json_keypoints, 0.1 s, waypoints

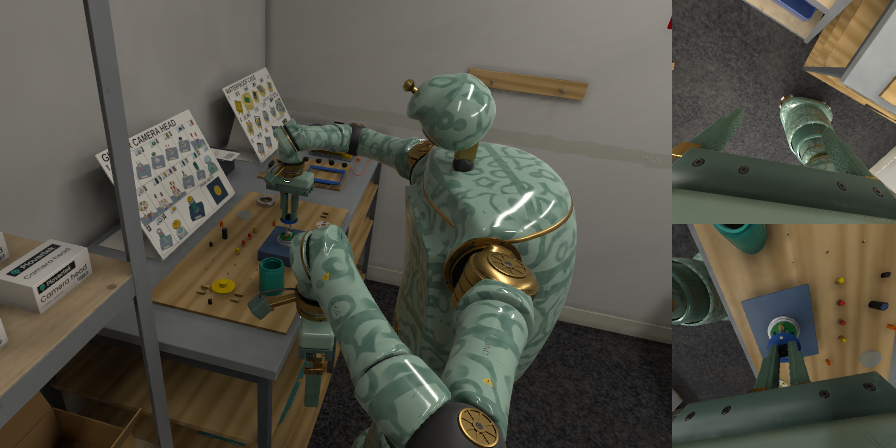R 415 -283 983, 0 -1 -100, 96 -27 0, 13. L 341 271 1021, 0 0 -100, -1 -100 0, 110. Base. Camera 359 801 1586, -5 -87 -50, -100 2 8
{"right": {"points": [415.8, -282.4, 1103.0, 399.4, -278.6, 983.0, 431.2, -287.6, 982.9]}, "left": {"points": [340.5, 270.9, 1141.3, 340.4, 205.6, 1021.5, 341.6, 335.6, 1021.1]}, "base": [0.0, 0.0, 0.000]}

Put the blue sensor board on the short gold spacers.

{"right": {"points": [415.3, -281.8, 1096.1, 401.5, -278.1, 976.1, 429.4, -286.1, 976.1]}, "left": {"points": [341.0, 270.3, 1141.4, 341.0, 205.3, 1021.4, 341.0, 335.3, 1021.4]}, "base": [0.3, -0.1, 0.000]}
